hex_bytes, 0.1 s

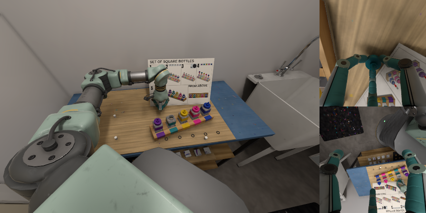R 327 121 2, 0 100 0, -84 0 54, 142, tips 0 -82 147, 71 41 147, -71 41 147. L 4 511 469, 1 100 1, -86 0 52, 32, tips 0 25 146, 20 -11 146, -21 -12 146. Base. Head 32 47. Camera 559, 0 73 68, 100 0 0

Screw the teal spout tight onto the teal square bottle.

80080080080080080000080080080080080080080080080086C75E6FE8057C180DE0E800800800800800800800800800800800800800800
